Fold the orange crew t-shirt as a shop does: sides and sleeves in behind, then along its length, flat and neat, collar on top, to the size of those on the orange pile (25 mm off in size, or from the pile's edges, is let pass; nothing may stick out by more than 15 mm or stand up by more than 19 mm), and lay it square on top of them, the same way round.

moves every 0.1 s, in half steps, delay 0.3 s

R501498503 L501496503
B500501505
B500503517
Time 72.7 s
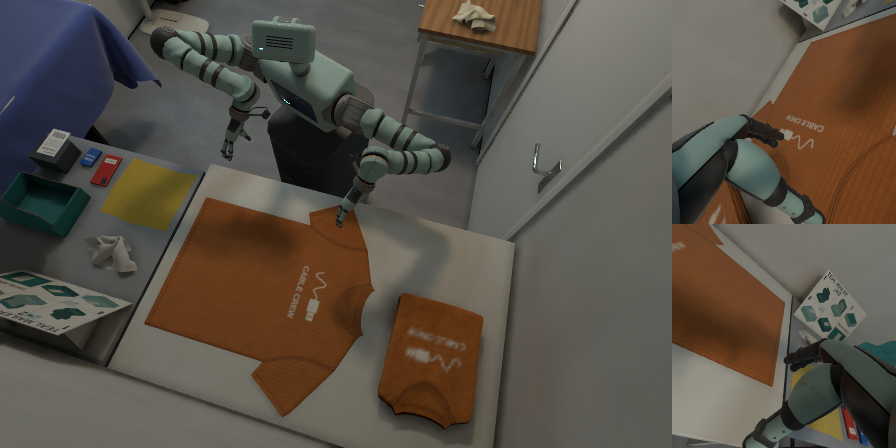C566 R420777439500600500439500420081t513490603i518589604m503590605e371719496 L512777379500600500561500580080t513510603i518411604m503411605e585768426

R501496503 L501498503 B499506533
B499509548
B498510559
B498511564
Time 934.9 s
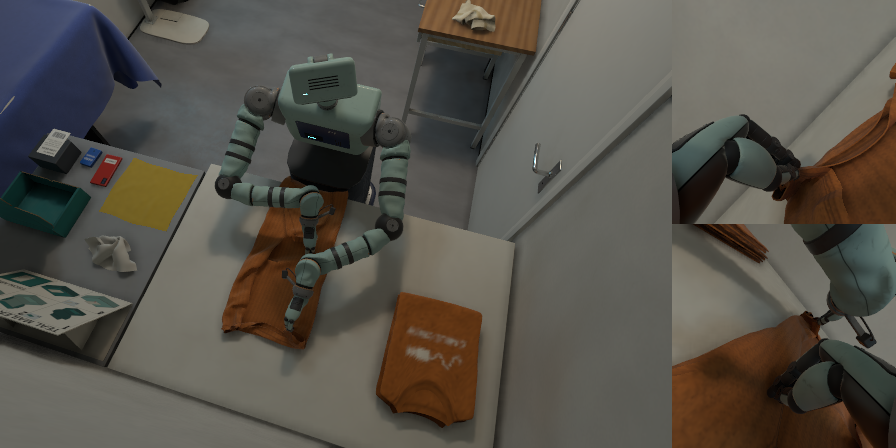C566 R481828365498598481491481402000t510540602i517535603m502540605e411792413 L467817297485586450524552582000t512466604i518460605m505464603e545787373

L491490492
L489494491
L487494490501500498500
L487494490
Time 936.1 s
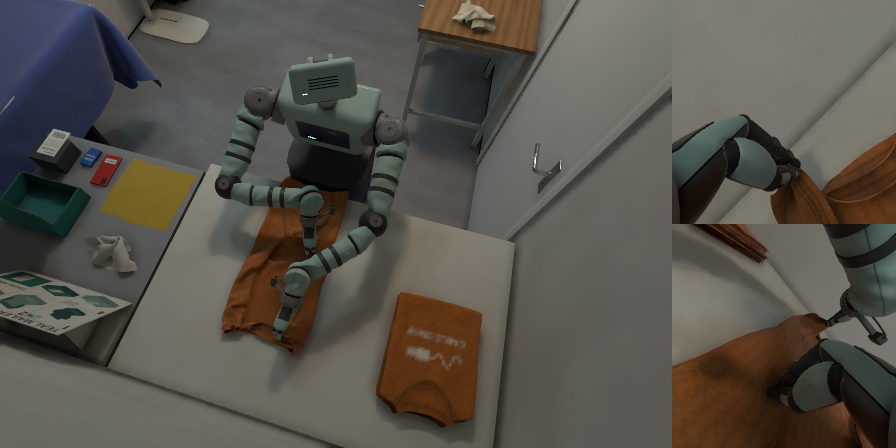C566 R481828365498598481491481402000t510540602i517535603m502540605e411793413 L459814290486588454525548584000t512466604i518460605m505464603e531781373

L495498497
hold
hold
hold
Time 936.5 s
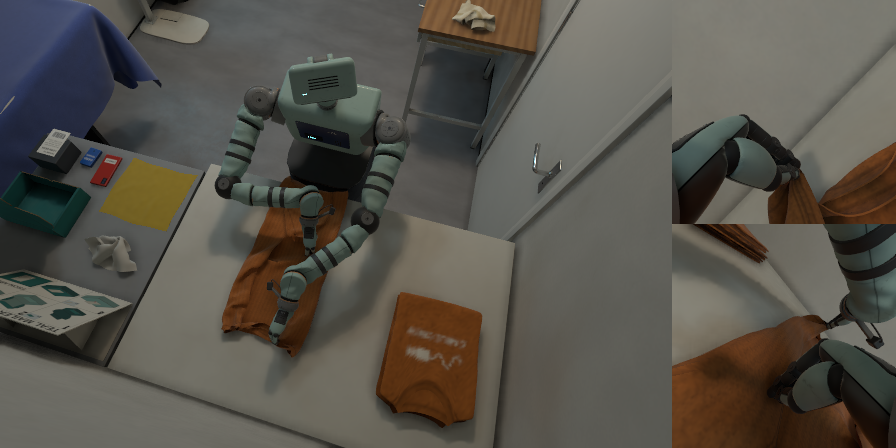C566 R481828365498598481491481402000t510540602i517535603m502540605e411793413 L456816287486587453524549583000t512466604i518460605m505464603e525780375

hold
hold
L503498506
hold
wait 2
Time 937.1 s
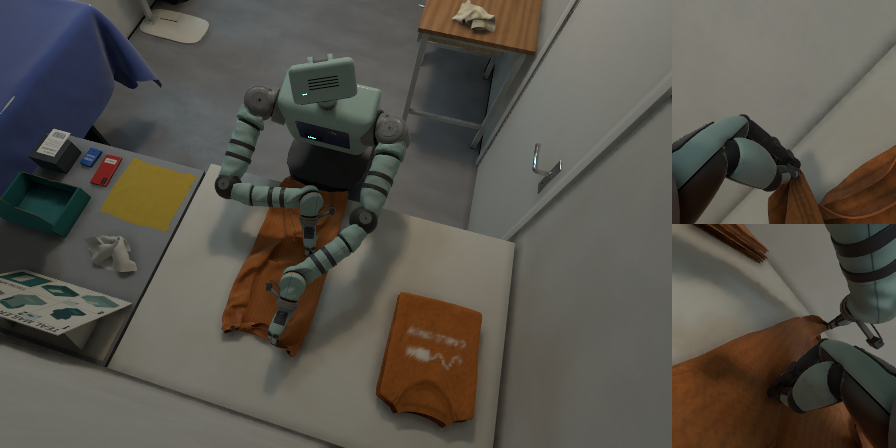C566 R481828365499598481491481402000t510540602i517535603m502540605e411793413 L456816287486587452524550583000t512466604i518460605m505464603e524780375

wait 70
L501496503500502500500
L498498499497506501500
L495498497495510501500
L493498496495512501500
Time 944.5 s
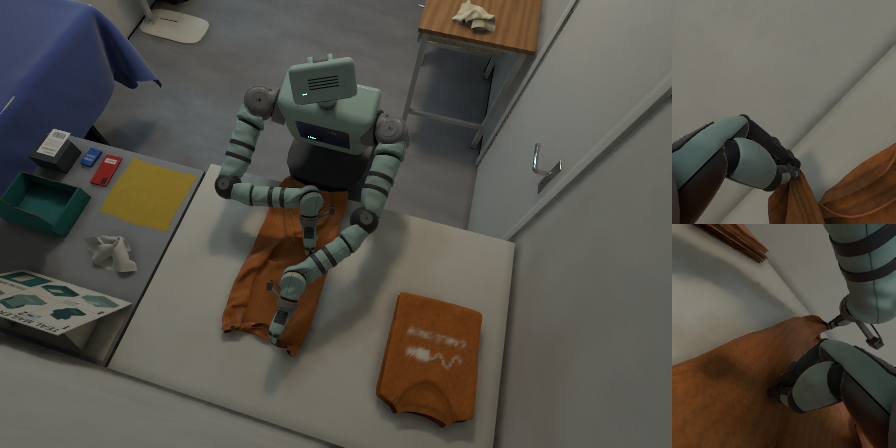C566 R481828365499598481491481402000t510540602i517535603m502540605e411793413 L456816287486587452525550583000t512466604i518460605m505464603e525781375

L494498494496514502500
L495500497494516503500
L497502498494516503500
L498502496494514503500
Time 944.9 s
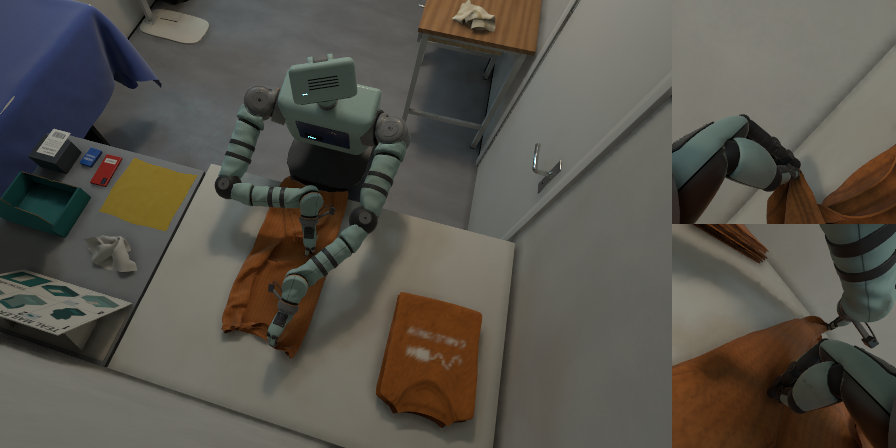C566 R481828365498598481491481402000t510540602i517535603m502540605e411793413 L455816285482585451529552580000t512466604i518460605m505464603e524780375

L497500498493514505500
L498502499493516505500
L500506500494516503500
L501510503494514503500
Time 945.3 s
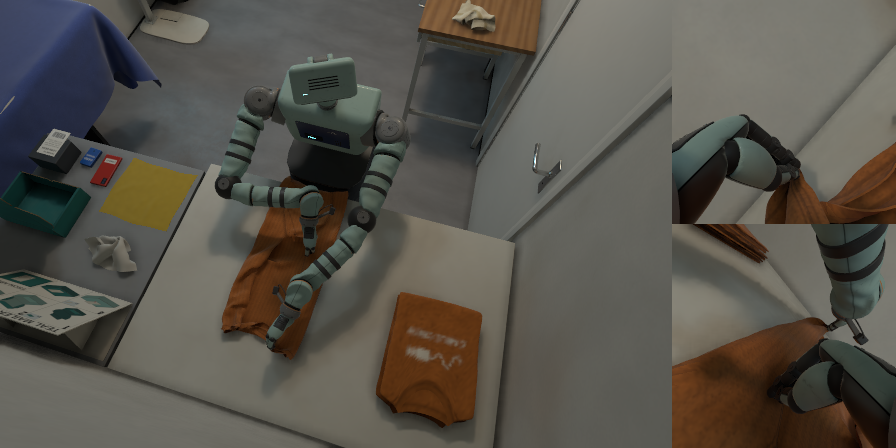C566 R481828365498598481491481402000t510540602i517535603m502540605e411793413 L453817283474582450538557573000t512466604i518460605m505464603e523781376

L500504504494512503500e455504522
L501496505496508502500
hold
hold
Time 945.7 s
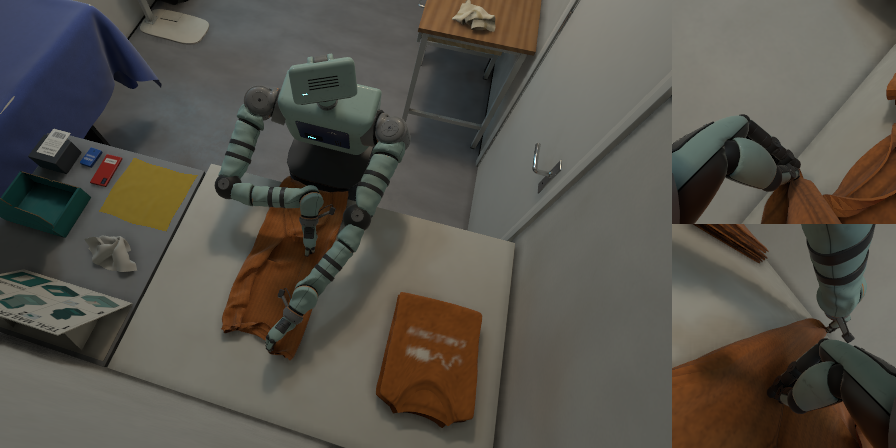C566 R481828365498598481491481402000t510540602i517535603m502540605e411793413 L452820282466579449544561566000t512466604i518460605m505465603e519782378

L505496507
R501502503
R501500503
hold
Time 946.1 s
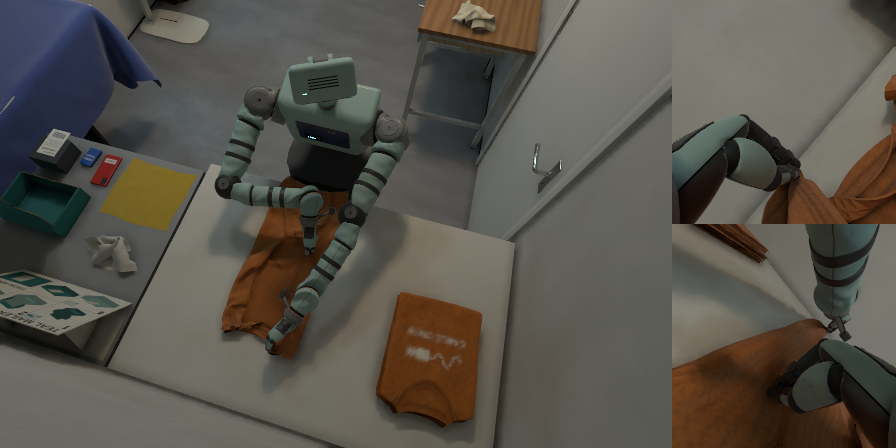C566 R481828365498598481491481402000t510540602i517535603m502540605e411793413 L451819282464578449545563564000t512466604i518460605m505465603e516781380

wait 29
L504502509497500501500
L505510512e491512508
L505514512e508512498
L506508510e515512495
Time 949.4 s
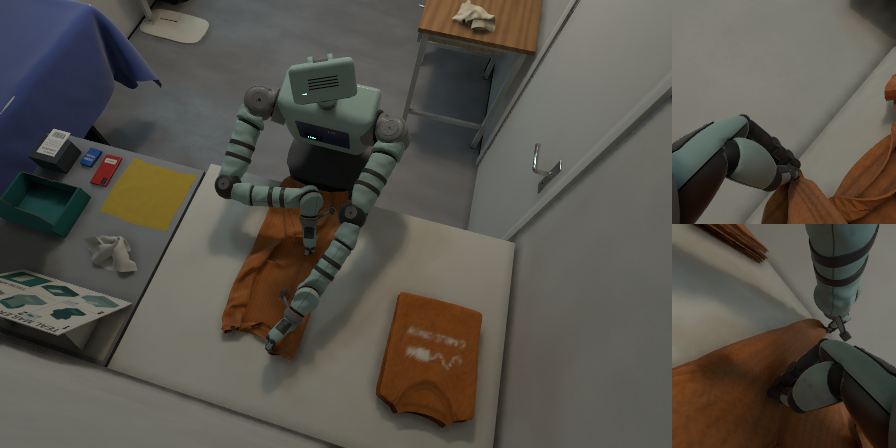C566 R481828365498598481491481402000t510540602i517535603m502540605e411793413 L452819282464578449545563564000t512466604i518460605m505465603e516781379

hold
hold
L504496509
hold
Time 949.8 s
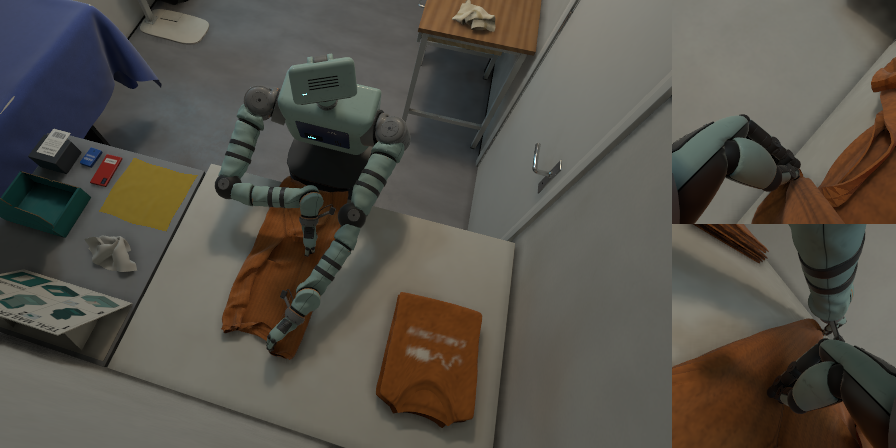C566 R481828365498598481491481402000t510540602i517535603m502540605e411793413 L452822283464578448545563563000t512466604i518460605m505465603e516784380

hold
hold
hold
hold
L502494508
